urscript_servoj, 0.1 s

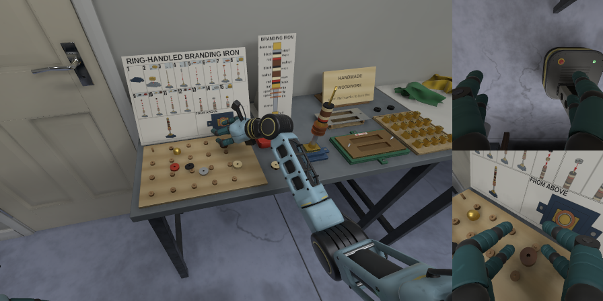R joints 30 9 -10 87 41 -62 62, 664 -115 853, 67 52 -53, 61 -79 0, 38, tips 19 -27 131, 19 27 131, -19 27 131, -19 -27 131. L joints 85 114 -105 143 -105 76 -59, 251 370 788, 0 0 -100, 0 -100 0, 112, tips 19 66 131, 19 -66 131, -19 -66 131, -19 66 131. Torso joints 600. Base. Head -12 45. Camera 132 -15 1303, 69 -15 -71, -21 -98 0
servoj([0.5284, 0.1657, -0.1816, 1.5101, 0.7108, -1.0863, 1.0812]) # right
rq_move(169) # right
set_thumb([0.019, -0.027, 0.131]) # right
set_index([0.019, 0.027, 0.131]) # right
set_middle([-0.019, 0.027, 0.131]) # right
set_ring([-0.019, -0.027, 0.131]) # right
servoj([1.4769, 1.9878, -1.8377, 2.5040, -1.8346, 1.3323, -1.0280]) # left
rq_move(0) # left
set_thumb([0.019, 0.066, 0.131]) # left
set_index([0.019, -0.066, 0.131]) # left
set_middle([-0.019, -0.066, 0.131]) # left
set_ring([-0.019, 0.066, 0.131]) # left
set_torso([0.600])
set_base([0.000, 0.000, 0.0000])
set_head([-0.2079, 0.7844])

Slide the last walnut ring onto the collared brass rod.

servoj([0.5089, 0.1573, -0.1828, 1.5354, 0.6625, -1.0725, 1.1256]) # right
rq_move(168) # right
set_base([0.000, 0.000, 0.0003])
